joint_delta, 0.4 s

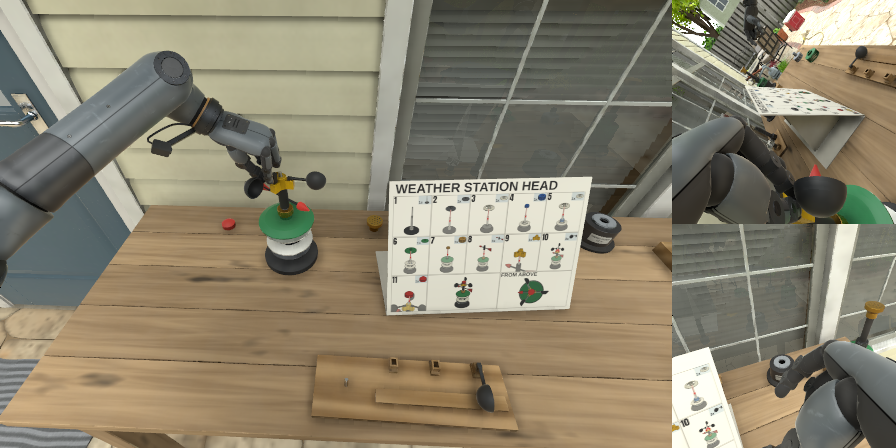R joints -10 64 38 106 74 -77 48, 497 -556 1082, 29 50 -82, 79 -61 -9, 31, tips 17 14 124, 26 78 125, 6 43 75, -13 40 66. L joints 56 60 -35 88 111 -74 -66, 638 185 1039, 24 -16 -96, 7 99 -15, 0, tips 16 -35 124, 24 -51 125, 6 -44 67, -13 -42 60. Torso joints 644. Base. Head 5 44. Camera 132 6 1403, 72 6 -69, 8 -100 0

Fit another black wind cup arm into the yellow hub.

Rt500500500i500500500m500501499r500500499 L492502500507494511500500t503492498i500502499m500500500r500500500 B500500500
